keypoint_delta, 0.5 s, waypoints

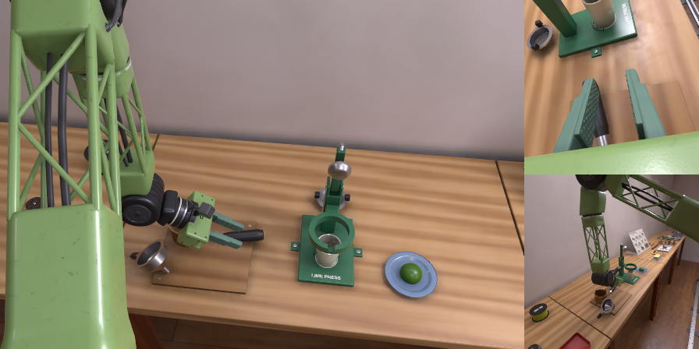R -53 857 565, 82 57 -2, -7 6 -100, 33. Base. Camera 953, 0 75 66, 100 1 0

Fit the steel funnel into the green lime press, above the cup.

R350475541478531444459528469 B500500500
